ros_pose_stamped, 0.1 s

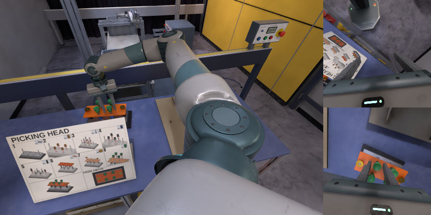R 615 -455 137, 0 0 -100, 66 75 0, 44. L 498 155 367, 0 0 -100, 0 100 0, 128. Base. Head -62 45. Camera 94 -74 721, 33 -63 -70, -89 -46 0
right_pose: {position: {x: 0.6153, y: -0.4552, z: 0.1371}, orientation: {x: -0.352, y: -0.936, z: 0.000, w: 0.000}}
right_gripper: {position: 0.0439}
left_pose: {position: {x: 0.4981, y: 0.1548, z: 0.3667}, orientation: {x: 0.000, y: -1.000, z: -0.001, w: 0.001}}
left_gripper: {position: 0.1280}
base: {forward: 0.0000, left: 0.0000, turn_left: 0.000}
head: {pan: -1.089, tilt: 0.778}

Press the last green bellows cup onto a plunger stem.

right_pose: {position: {x: 0.6151, y: -0.4558, z: 0.1456}, orientation: {x: -0.352, y: -0.936, z: 0.000, w: 0.001}}
left_pose: {position: {x: 0.4982, y: 0.1547, z: 0.3666}, orientation: {x: 0.000, y: -1.000, z: 0.000, w: 0.000}}
